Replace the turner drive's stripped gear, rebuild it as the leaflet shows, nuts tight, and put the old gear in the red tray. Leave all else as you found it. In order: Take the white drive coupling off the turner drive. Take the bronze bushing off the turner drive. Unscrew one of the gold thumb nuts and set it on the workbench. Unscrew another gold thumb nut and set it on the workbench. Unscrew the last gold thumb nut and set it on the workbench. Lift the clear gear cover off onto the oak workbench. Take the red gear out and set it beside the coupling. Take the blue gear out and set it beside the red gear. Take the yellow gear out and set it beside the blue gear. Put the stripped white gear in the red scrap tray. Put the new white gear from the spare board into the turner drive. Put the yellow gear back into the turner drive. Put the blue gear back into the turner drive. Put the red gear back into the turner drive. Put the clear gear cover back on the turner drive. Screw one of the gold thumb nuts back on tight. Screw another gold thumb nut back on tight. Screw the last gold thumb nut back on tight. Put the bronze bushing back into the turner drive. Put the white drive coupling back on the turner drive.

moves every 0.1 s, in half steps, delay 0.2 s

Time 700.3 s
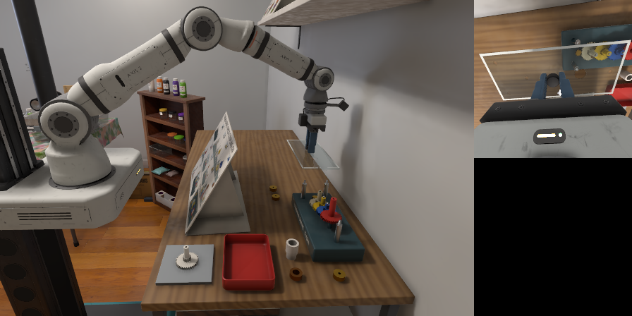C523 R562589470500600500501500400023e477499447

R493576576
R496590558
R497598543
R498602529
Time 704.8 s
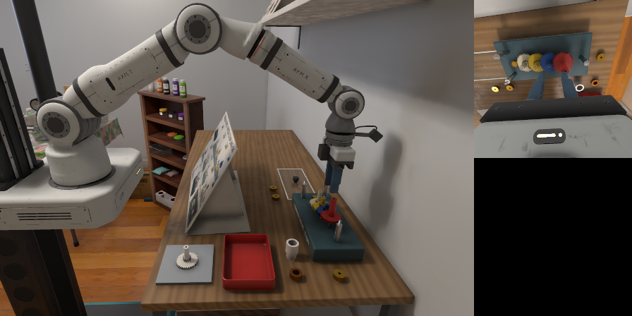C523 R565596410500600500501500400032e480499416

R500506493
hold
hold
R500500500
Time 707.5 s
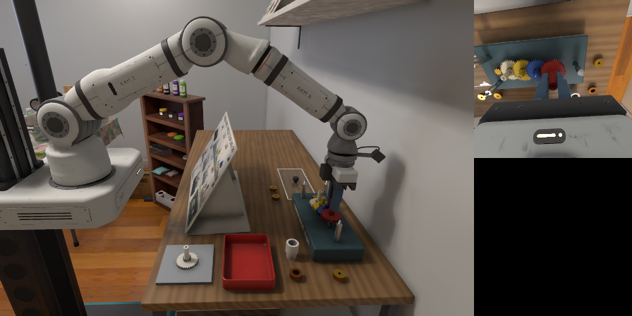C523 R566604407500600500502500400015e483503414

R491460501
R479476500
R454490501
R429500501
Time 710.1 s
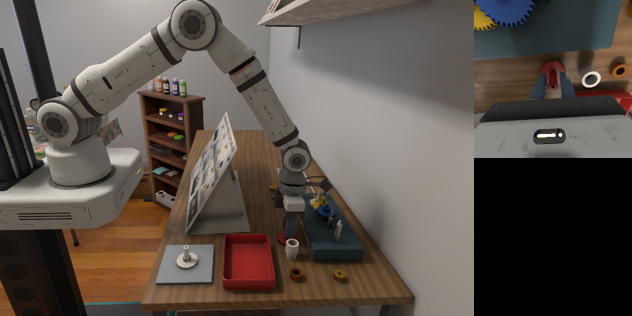C523 R538627408500600500502500400026e479496413

R501424502
R506408503
R528412509
R556434516
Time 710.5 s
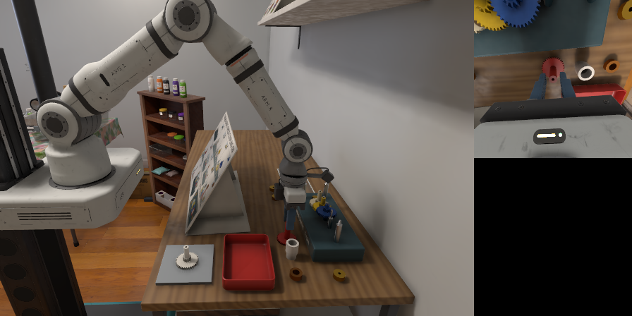C523 R538616408500600500502500400026e473488414

R584464526
R600486530
R595500529
R577506522
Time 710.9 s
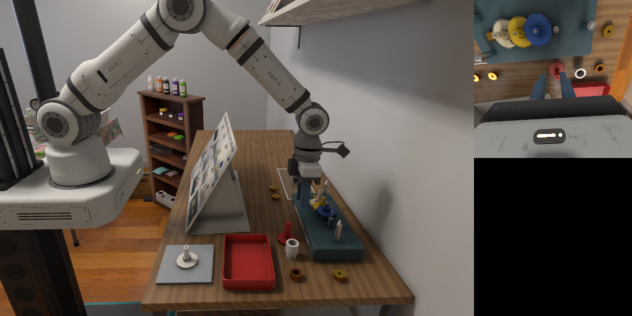C523 R551604412500600500502500400026e477493417

R549512513
R525514507
R509510504
hold
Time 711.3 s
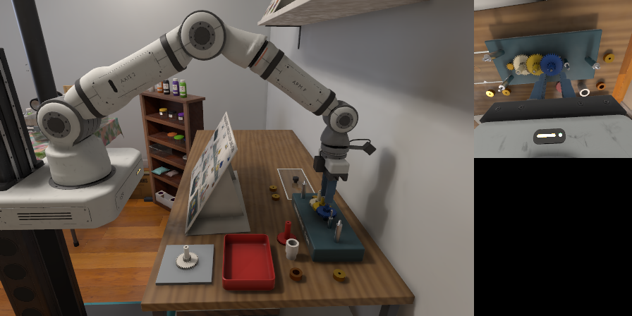C523 R565606416499600500502500400026e483503419

hold
hold
R499512498
R500526500
R500528500
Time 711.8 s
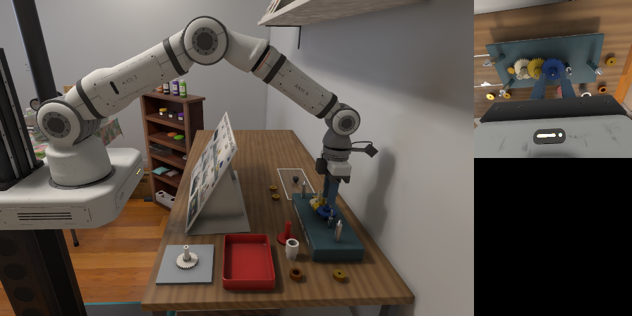C523 R566606416500600500502500400026e483504419

R500520500
R498510501
hold
R500500500
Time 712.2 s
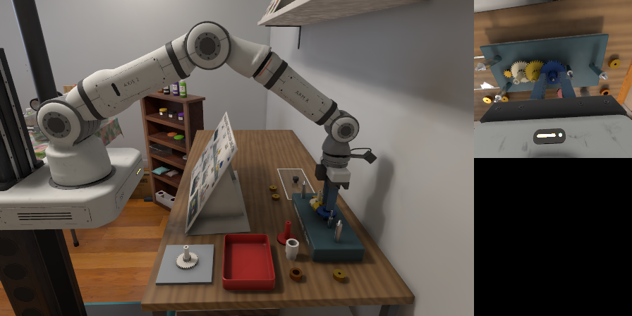C523 R566612416500600500502500400026e485506419

hold
R499500498500500500474
hold
hold
hold
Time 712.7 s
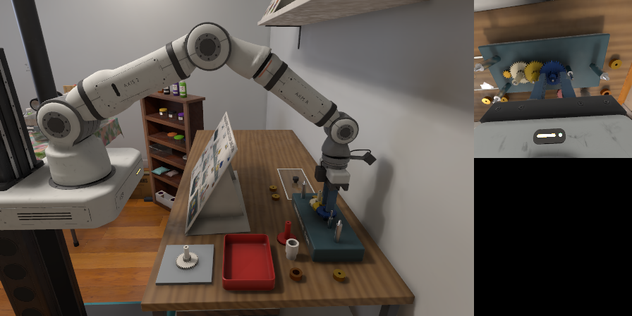C523 R566612416500600500502500400026e485506419

hold
hold
hold
hold
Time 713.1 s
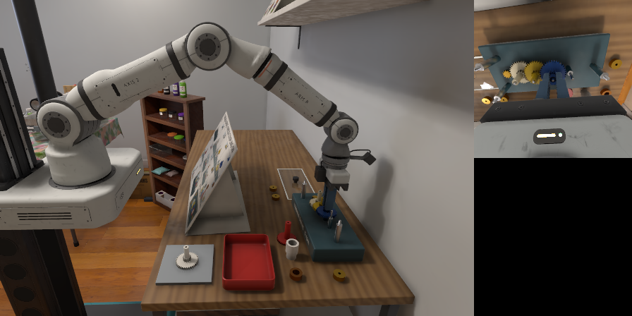C523 R566612416500600500502500400011e485506419

R500482500
R500464500
R500446500
R498442501
R490450503
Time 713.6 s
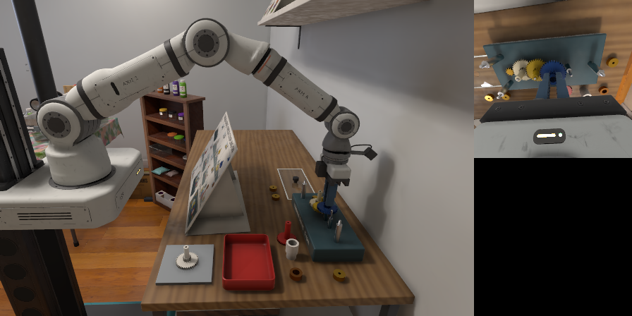C523 R566607416500600500502500400011e484505419

R474466508
R448482518
R423496526
R410516528
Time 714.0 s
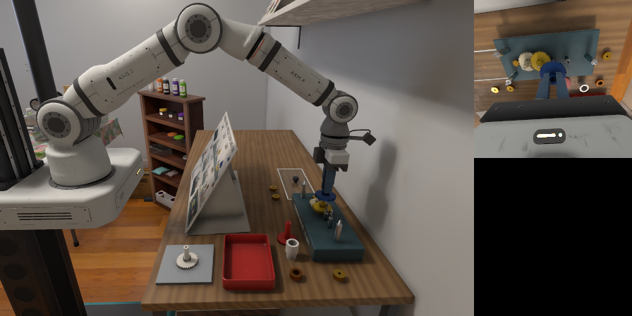C523 R560598418500600500502500400011e478495420

R412538527
R427564526
R445580520
R463590512
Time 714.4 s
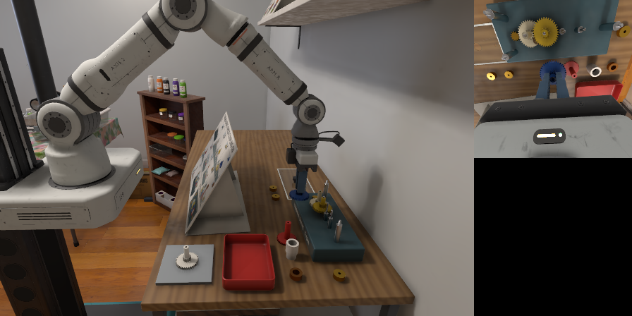C523 R543606424500600500502500400011e472486423

R478590506
R490576503
R495558503
R498538501
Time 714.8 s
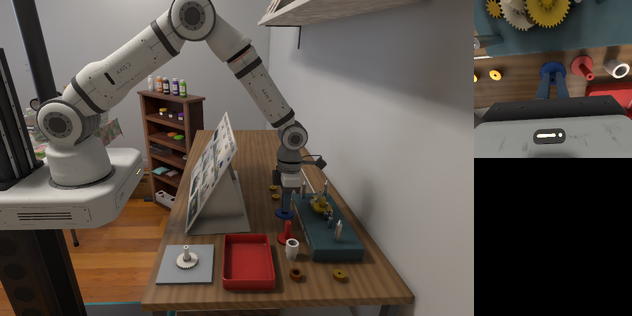C523 R538624426500600500502500400011e477494424

R499522498
R502510499
hold
R498502501
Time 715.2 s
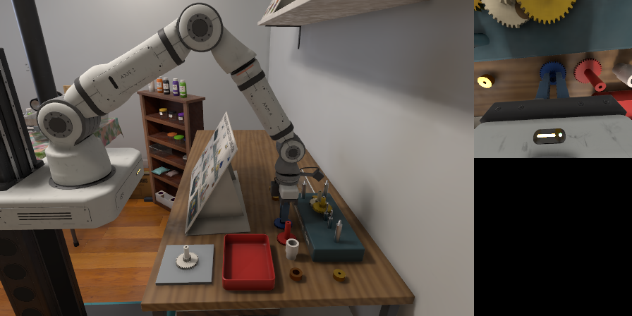C523 R538629426500600500502500400011e480497424

hold
R498502501500500500515
hold
hold
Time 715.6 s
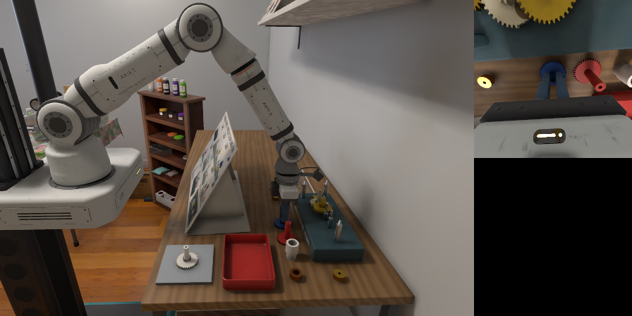C523 R538629426500600500502500400011e480497424

hold
hold
hold
hold
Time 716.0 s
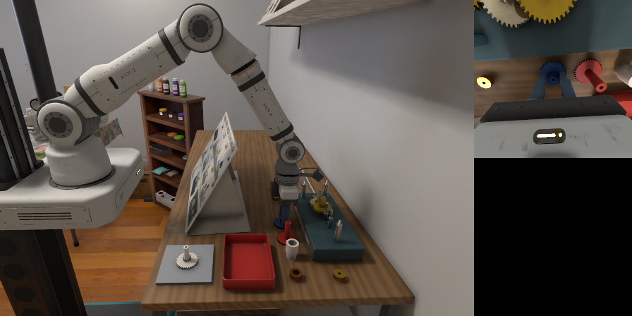C523 R537630426500600500502500400026e480497424

hold
R502482499
R504460500
R512430500
R523412500
R546412499
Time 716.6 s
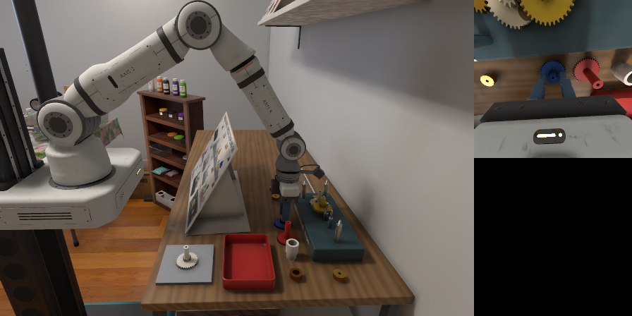C523 R538624426500600500502500400026e477493424

R566426499
R586450497
R593472497
R581490497
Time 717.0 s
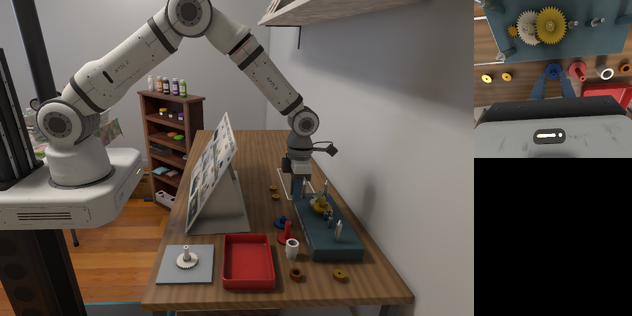C523 R549607426500600500502500400026e476492424

R562500499
R537506500
R518508499
R506506499
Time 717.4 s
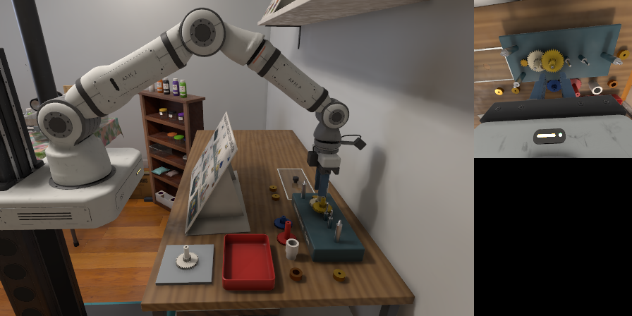C523 R563605425500600500502500400026e482501424

hold
hold
R498500501
R498502501
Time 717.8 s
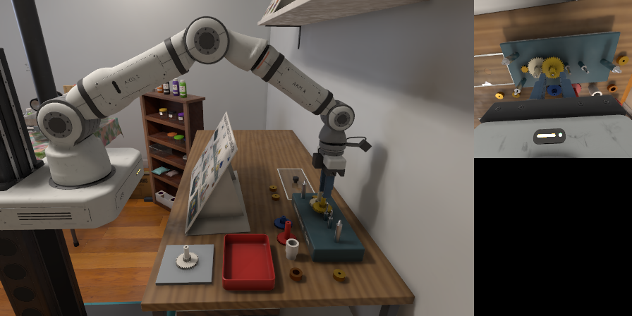C523 R566606425500600500502500400026e483503423

R500518500
R500532500
R500536500
R500528500
R498516501
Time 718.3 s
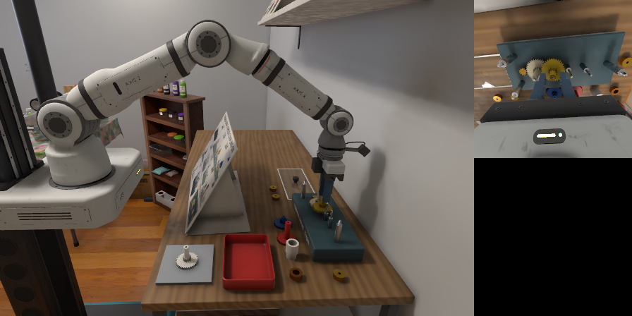C523 R566611425500600500502500400026e484505424

hold
hold
hold
hold
R500500500500500500474
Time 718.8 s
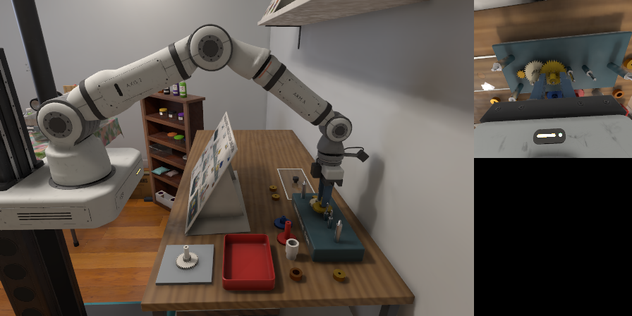C523 R566614425500600500502500400026e485507424

hold
hold
hold
hold
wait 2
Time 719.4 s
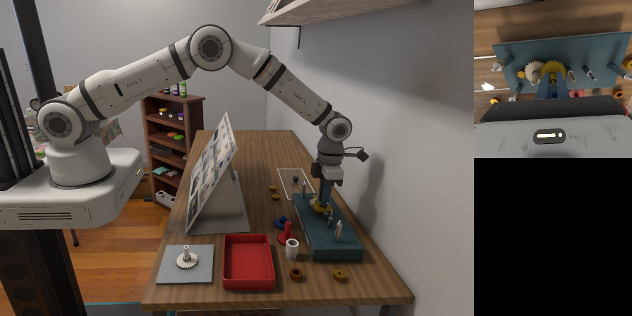C523 R566614425500600500502500400012e485507424

hold
R499480498
R499458498
R500440500
R498436501
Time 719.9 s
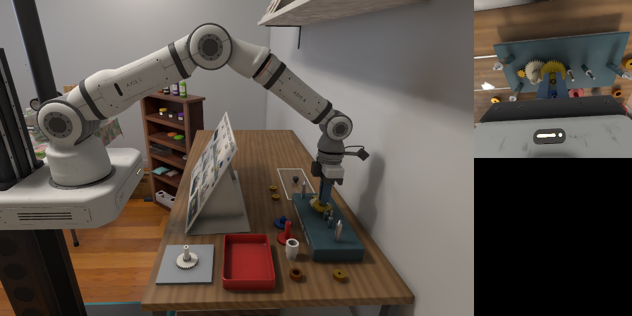C523 R566611425500600500502500400011e485507424

R493444504
R483458510
R459476528
R432490546
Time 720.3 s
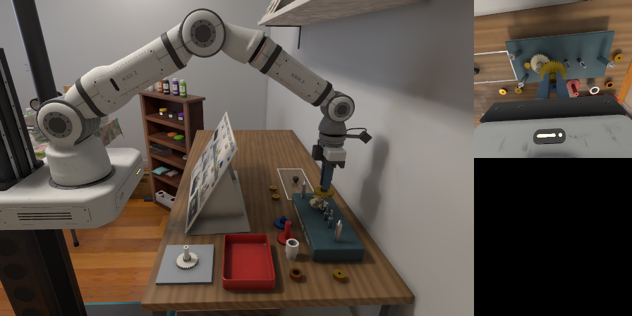C523 R565599426500600500502500400011e481500424

R415510556
R413528557
R422554549
R436574541
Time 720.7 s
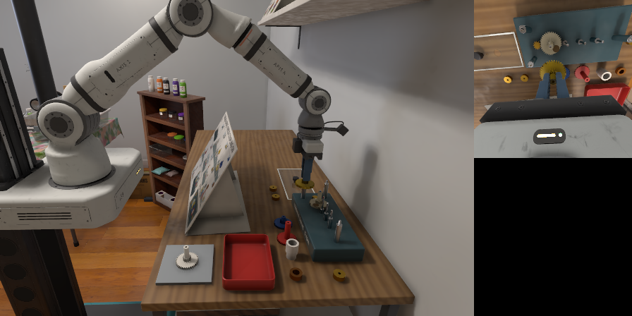C523 R548600437501600500502500400011e472487429

R454592529
R472596519
R485584511
R493566504
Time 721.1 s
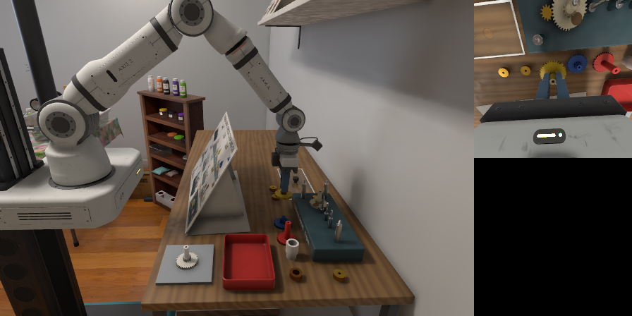C523 R538618444500600500502500400011e475491434

R498544501
R500528500
hold
hold
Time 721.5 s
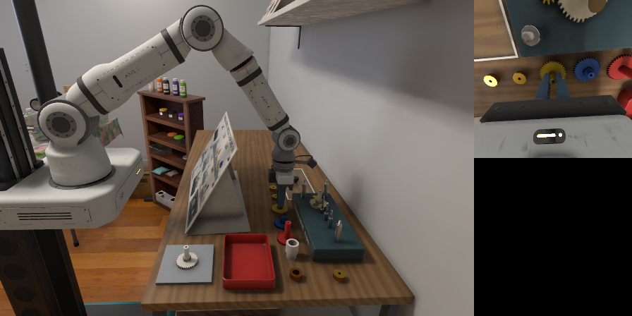C523 R537628444500600500502500400011e479497435

R500502500500500500515
hold
hold
hold
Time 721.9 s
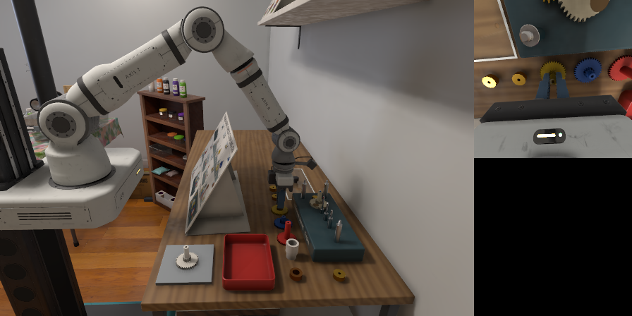C523 R537629444500600500502500400017e479498435

hold
hold
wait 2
R499478498
R500454500
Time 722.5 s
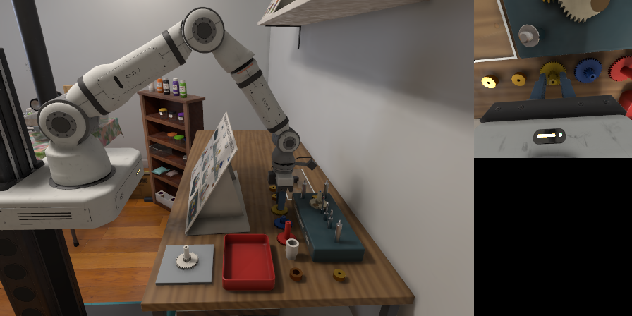C523 R537629444500600500502500400026e479498435

R502422499
R510404497
R531400489
R554414481
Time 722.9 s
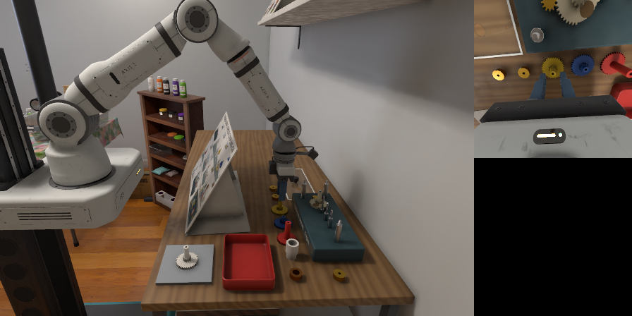C523 R538615444500600500502500400026e473489434

R581444472
R596476466
R594500467
R581514472
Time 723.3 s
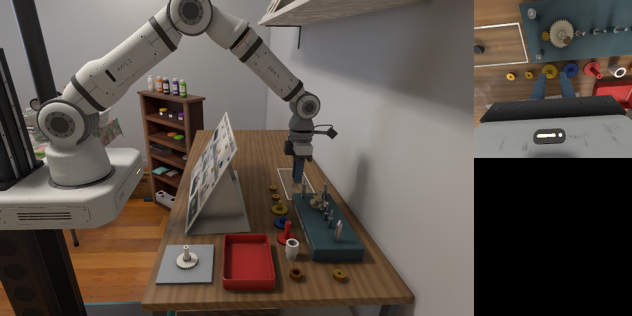C523 R553602439500600500502500400026e476492430

R552520482
R526522492
R508514498
hold
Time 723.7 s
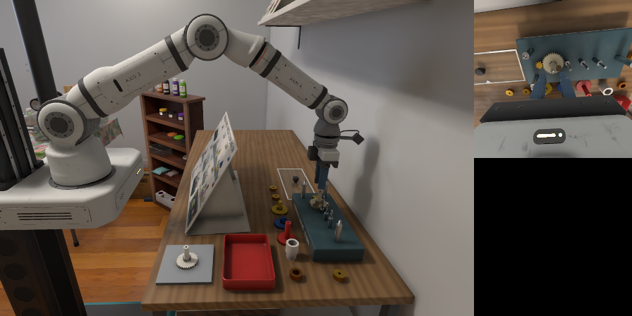C523 R565606434500600500502500400026e483503428

hold
hold
hold
R500510500
R500524500
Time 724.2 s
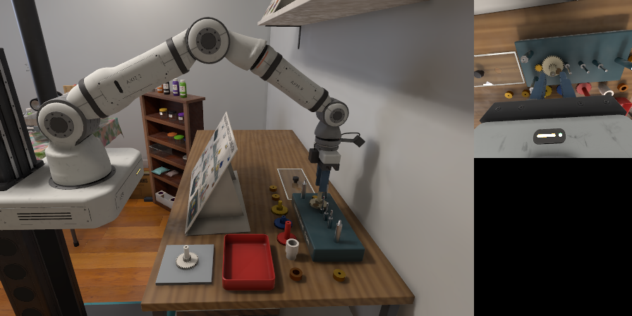C523 R565606434500600500502500400026e483503428

R500536500
R500538500
R500530500
R500520500
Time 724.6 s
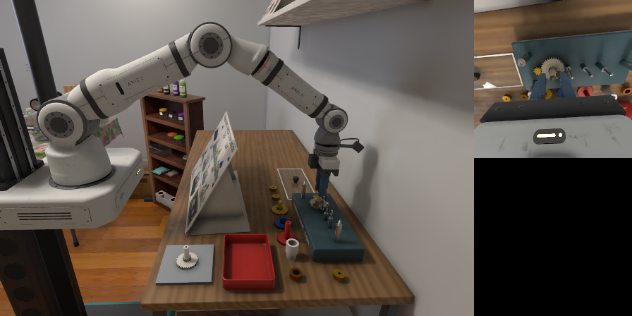C523 R565612434500600500502500400026e484506428

hold
hold
hold
hold
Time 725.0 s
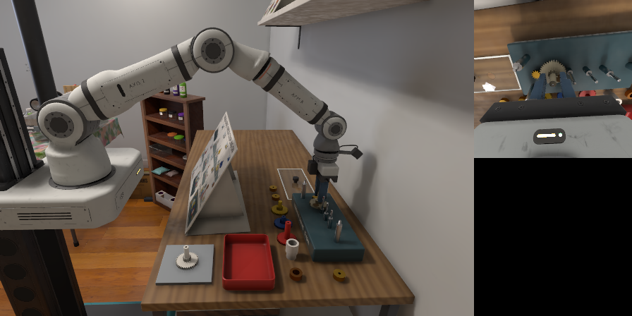C523 R565615434500600500502500400026e486509428

hold
R500500500500500500474
hold
hold
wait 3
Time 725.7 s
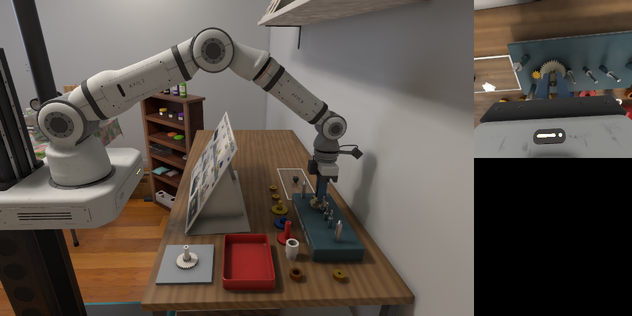C523 R565616434500600500502500400012e486509428

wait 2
R499480498
R499458498
R499438498
R500430500
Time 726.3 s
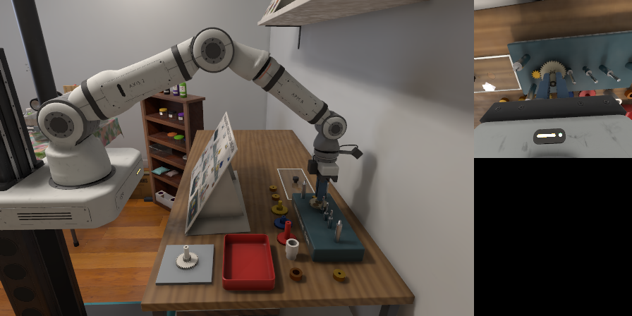C523 R566613434500600500502500400011e484506428

R500426500
R496426498
R482440485
R463456468
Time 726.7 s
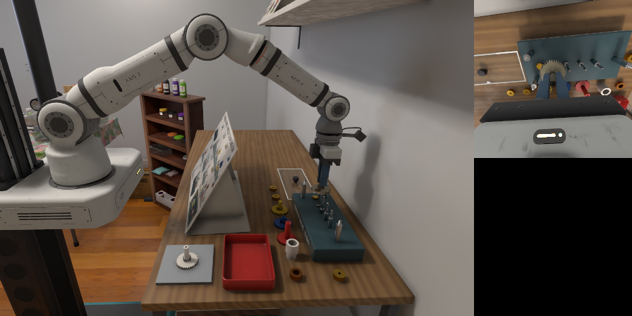C523 R565599434500600500502500400011e480499428

R441474446
R424484433
R415494424501502502500
R414498423
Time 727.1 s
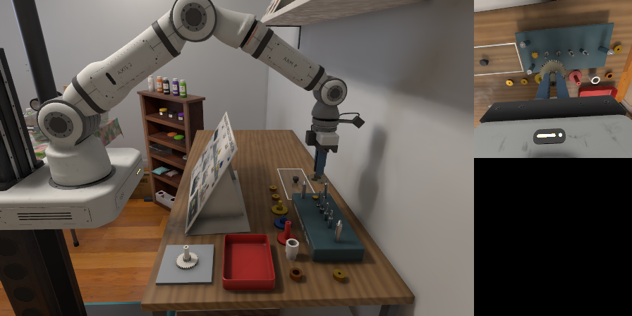C523 R556591426500600500502500400011e472486423

R414504423
R415508424
R415512424
R418518425500502500500
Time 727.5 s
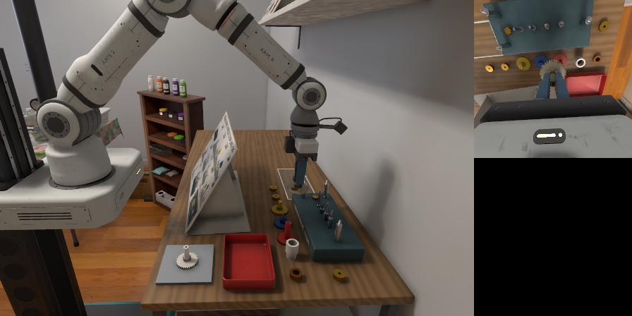C523 R539591410500600500501500400011e462476415

R419526427
R420536428
R427550433498500501500
R436564440
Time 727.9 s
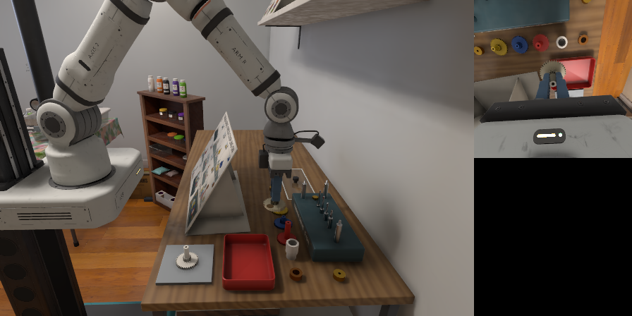C523 R521595394500600501500501400011e455471407

R453572458
R472570475
R487556489
R495536496
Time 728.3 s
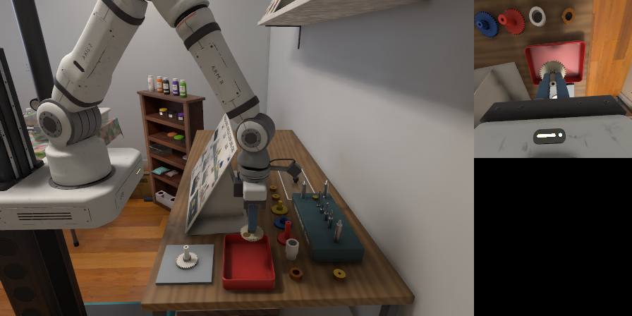C523 R510607384500600500500500400011e457474401

R499516498
hold
hold
hold
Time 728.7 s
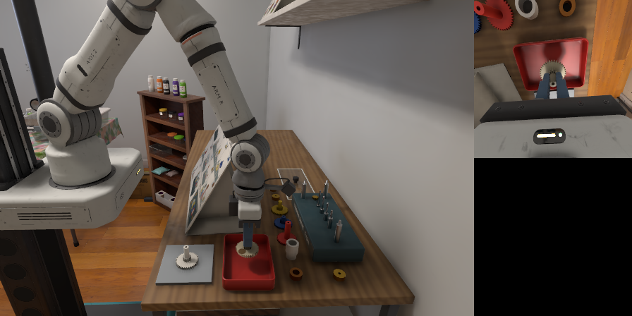C523 R508616383500600500500500400011e461478399

hold
hold
hold
R500498500
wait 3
R500516500
R500532500
R500542500
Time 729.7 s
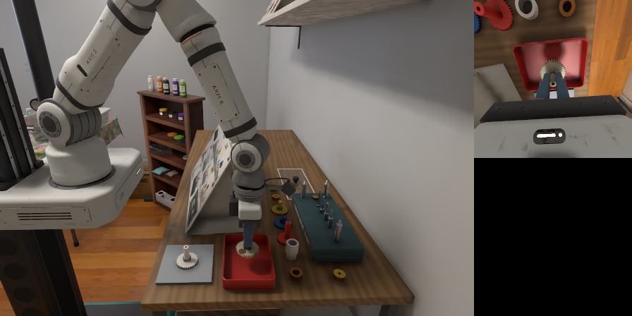C523 R508616383500600500500500400011e462479398

R500542500
R500536500
R500530500
R498516501
